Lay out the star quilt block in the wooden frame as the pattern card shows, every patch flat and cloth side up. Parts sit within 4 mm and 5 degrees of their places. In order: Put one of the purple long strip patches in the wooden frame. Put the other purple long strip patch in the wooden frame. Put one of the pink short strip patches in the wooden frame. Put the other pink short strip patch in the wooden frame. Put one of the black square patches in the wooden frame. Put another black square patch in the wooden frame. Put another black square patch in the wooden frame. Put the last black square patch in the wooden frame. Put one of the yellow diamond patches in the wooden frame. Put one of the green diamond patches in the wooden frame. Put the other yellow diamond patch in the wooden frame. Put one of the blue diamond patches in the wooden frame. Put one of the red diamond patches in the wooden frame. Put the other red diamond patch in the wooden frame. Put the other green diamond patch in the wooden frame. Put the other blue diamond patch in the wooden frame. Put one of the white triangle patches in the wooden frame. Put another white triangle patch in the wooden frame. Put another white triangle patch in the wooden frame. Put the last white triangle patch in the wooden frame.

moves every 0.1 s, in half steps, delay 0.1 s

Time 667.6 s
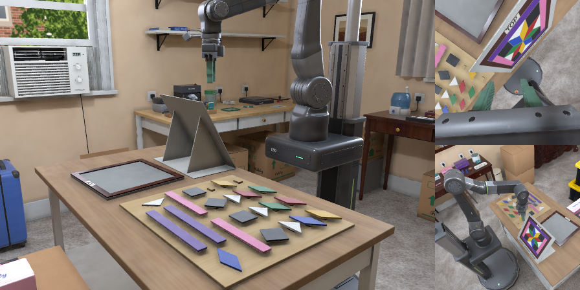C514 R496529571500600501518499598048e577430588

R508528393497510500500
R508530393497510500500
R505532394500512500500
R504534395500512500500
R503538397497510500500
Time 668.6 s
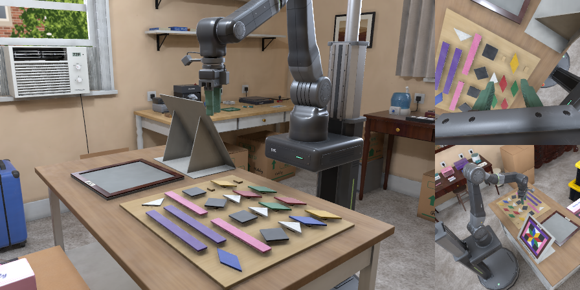C514 R498549515500600501537499593048e560439560

R495546404497510500500
R491548403497512500500
R491552403499512502500
R491552406499510502500
R489552406498510499500
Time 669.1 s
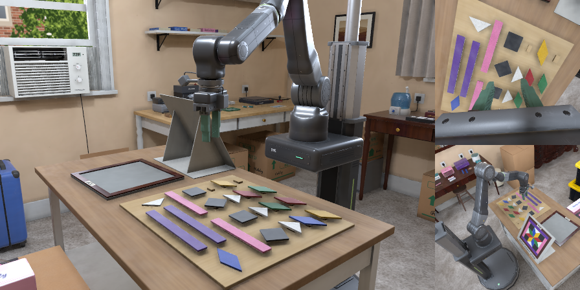C514 R496562489500600501547499588048e552451540

R487552408498510499500
R489548419499510502500
R491538433499508502500
R492526454497506500500
R496516469
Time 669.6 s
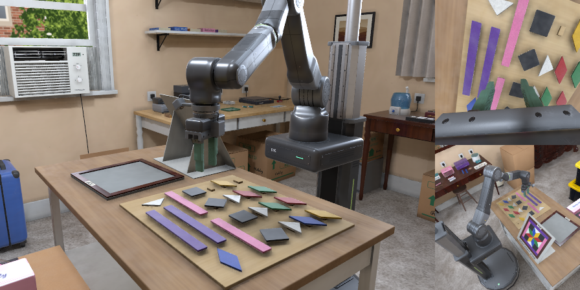C514 R493574468500600501554499584048e547466525

R498506486
hold
hold
hold
hold
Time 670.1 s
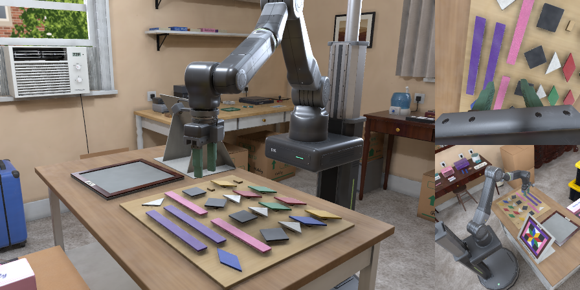C514 R493575466500600500554500584048e546467523

hold
R499498504
hold
R499496504
hold
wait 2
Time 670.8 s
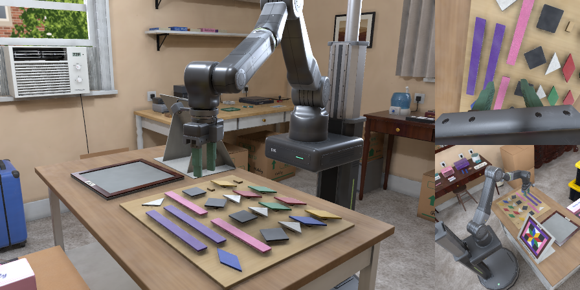C514 R492575466500600500554500584048e546467524

R501502486500506500485
R500508470500512500500
R500526457500518500500
R499542452500522500500
R502562451500524500500
R501572456500526500500
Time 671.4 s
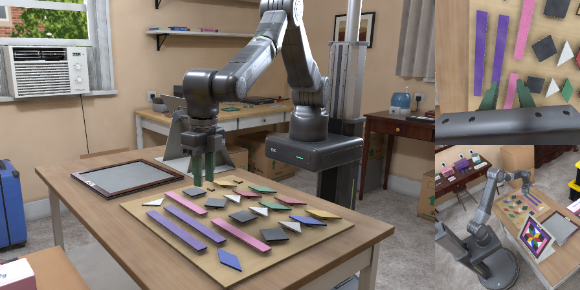C514 R492582456500600500566500575033e545478515

R499570464499526502500
R499558474499522502500
R500542483499514502500
R500526490500508500500
R501510496498504499500
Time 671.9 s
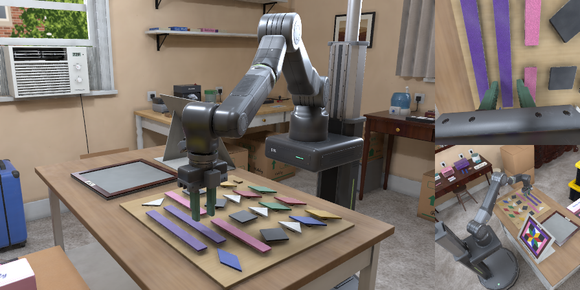C514 R492598448500600501579500561033e543491508

hold
R500498503
hold
R500500503
R500512503
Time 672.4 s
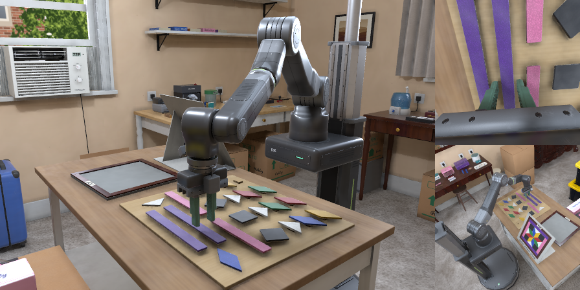C514 R492599447500600500580500560033e543491508

R502522501
R500522500
R500514500499502502500
R500506503
R502500504500500500500
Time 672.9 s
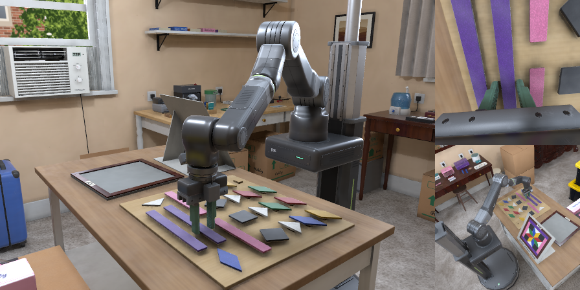C514 R492604447500600500580500560033e542494506

hold
R500498503500500500487
hold
hold
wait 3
R500496503
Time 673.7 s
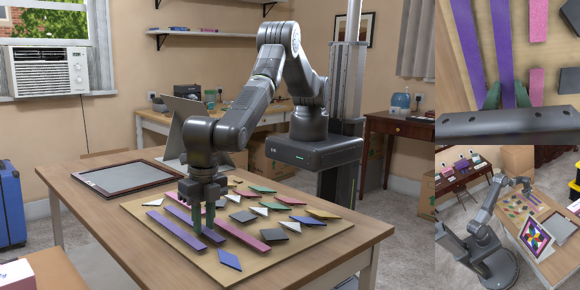C514 R492604447500600500580500560025e542494506

R495480506500500500494
R486464515
R469458534
R449462551500498500500
R432472566
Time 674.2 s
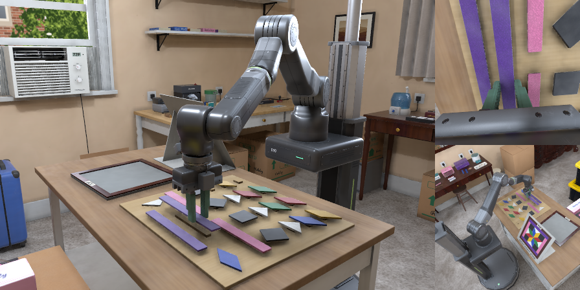C514 R486596453500600500580500560025e539489511

R424480573500498500500
R422488579500498500500
R421492578500498500500
R421494578
R421496578500498500500
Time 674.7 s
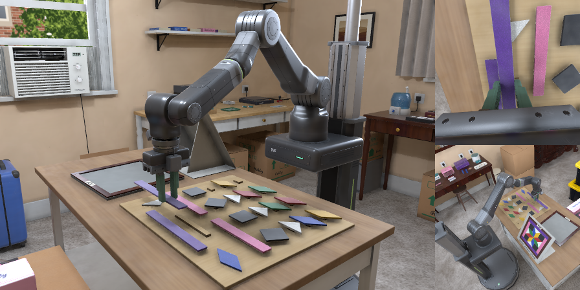C514 R465593474500600500579500562025e527486522

R421498578
R421500578502498501500
R421500578
R421502578499498502500
R421504578
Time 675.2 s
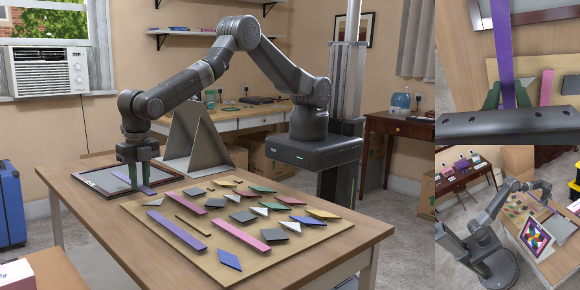C514 R443594494500600500577500563025e514490532

R422506576500498500500
R423508575
R423510575502498501500
R428514571
R436518564499498502500
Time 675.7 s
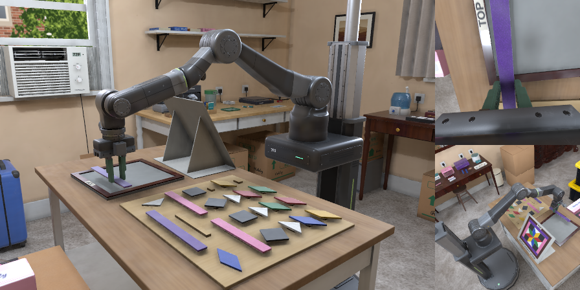C514 R421597515500600501576499565025e501500542

R449520551
R461520538500498500500
R476516525
R489512514
R498504506
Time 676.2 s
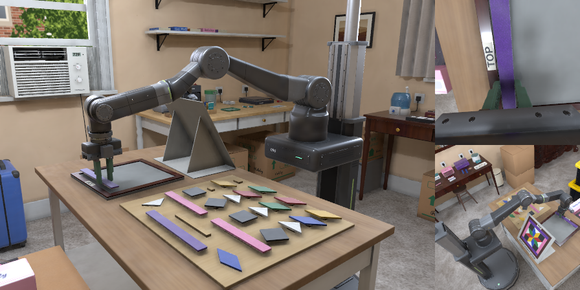C514 R412602524501600500575499566025e495510547

hold
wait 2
R502498501
R502500501
R501504498
R501508496
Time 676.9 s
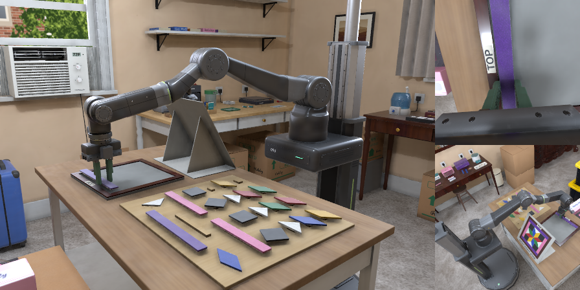C514 R411603524500600500576500566025e495511547

R501510496
R501506498
R500502500
R498500499499498502510
R500500497500498500505
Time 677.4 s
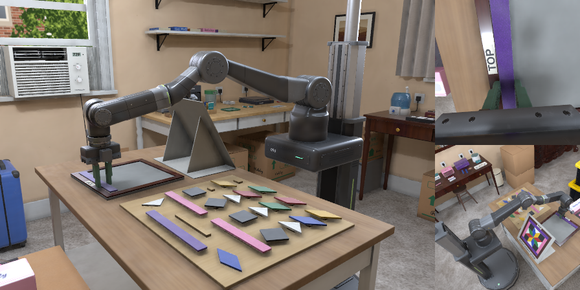C514 R411604523500600500575500566025e495513547

R501498498500500500500
hold
hold
hold
hold
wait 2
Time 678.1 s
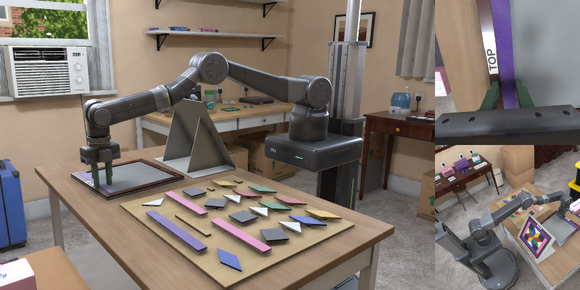C514 R411604523500600500575500566030e495514547

hold
R504498498
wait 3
R506480499
R510460493500500500503
R524448475
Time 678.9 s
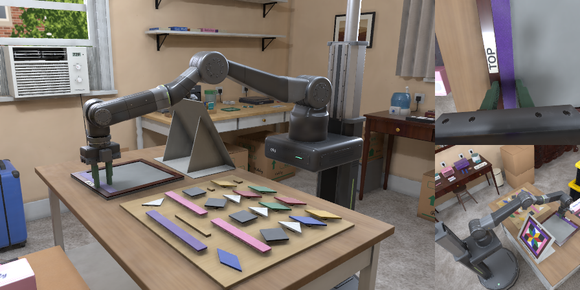C514 R411602523500600500575500566030e496511547

R540448457
R556458437502502501500
R564470426
R570480420500502500500
R570486420
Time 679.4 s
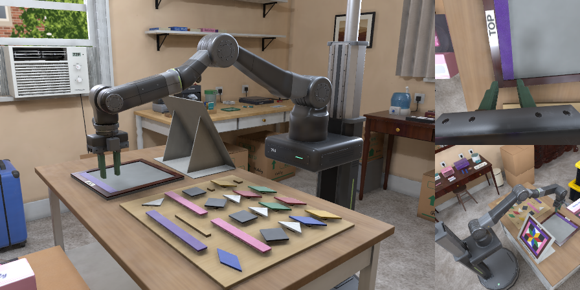C514 R424592508500600501576500565033e505497538

R570490420500502500500
R570494420
R570496420500502500500
R570498420
R570500420498502499500
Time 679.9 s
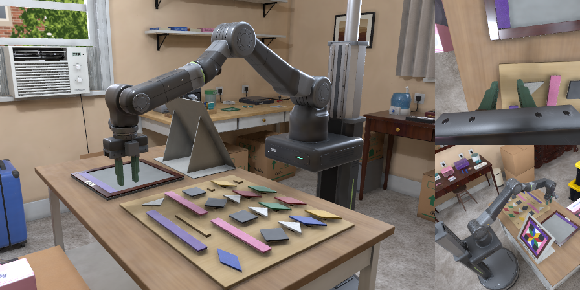C514 R443590486500600501577500564033e517493527

R570500420498504499500
R570502420
R570504420500502500500
R569506422
R569508422500502500500
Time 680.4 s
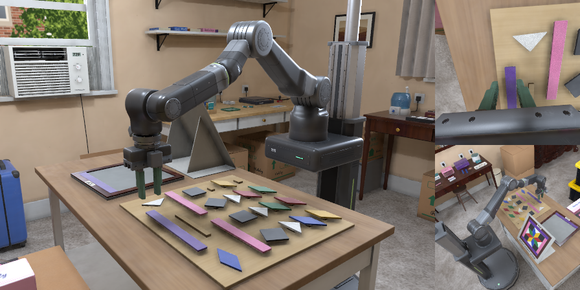C514 R461591463500600501579500562033e527494516

R569512422
R568516424
R558520434498502499500
R547522448
R533520467
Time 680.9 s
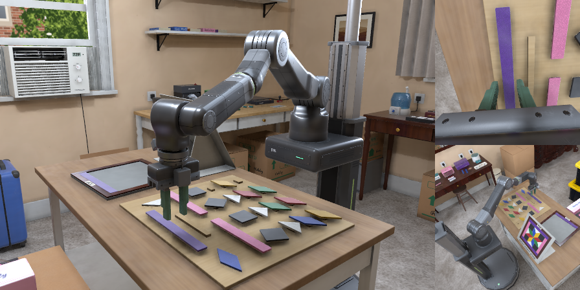C514 R478596443500600501580499560033e536503506

R520516480
R509508492499500502500
hold
hold
R500498503
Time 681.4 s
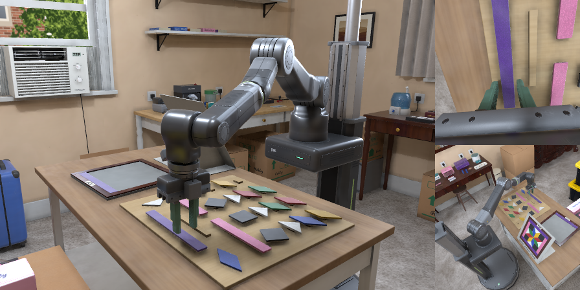C514 R482599439500600500580500560033e538505504

hold
hold
R499498504
R498498506
hold
hold
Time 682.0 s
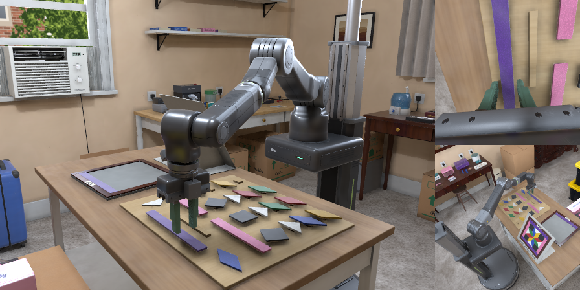C514 R482599439500600500580500560033e538505504

hold
R502512501
R500524500
R500524500
R500514503
hold
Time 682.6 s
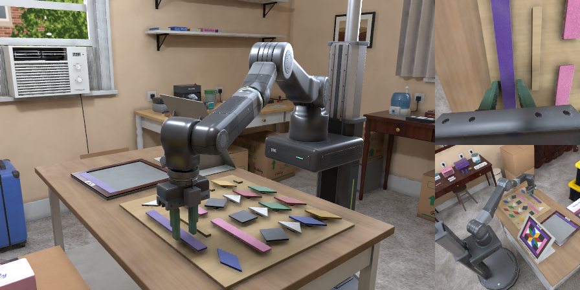C514 R482604439500600500580500560033e537508503

hold
R500498503
R500498503500500500487
hold
hold
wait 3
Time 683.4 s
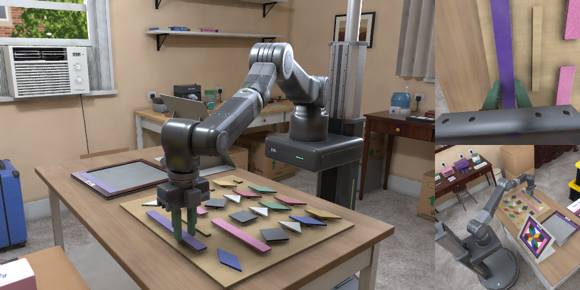C514 R482604439500600500580500560025e537508503

R500488507500500500494
R498472513
R493460532
R485462559
R479468584
R475476599500498500500
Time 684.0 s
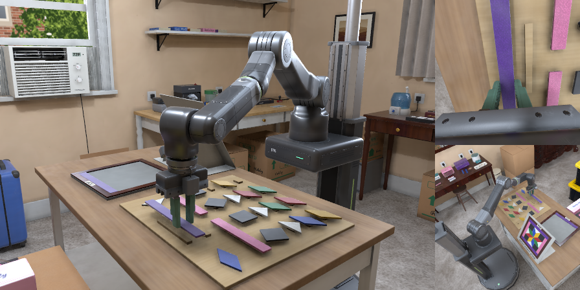C514 R479597448500600500580500560025e536494510

R475484606
R475488609501498498500
R475492609
R473494608500498500500
R472496609
